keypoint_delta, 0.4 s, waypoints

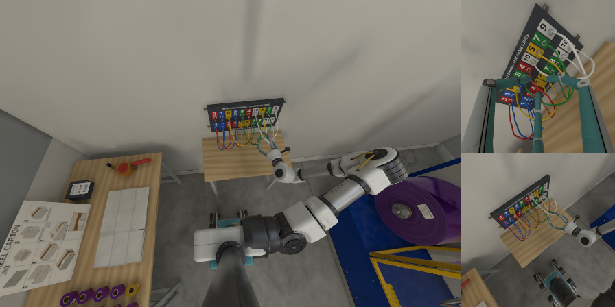R 199 826 529, -21 27 94, 6 96 -27, 39, tips 0 -26 199, 23 13 199, -23 13 200. Base. Camera 1137, 0 89 45, 100 1 0

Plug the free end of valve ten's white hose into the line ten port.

done
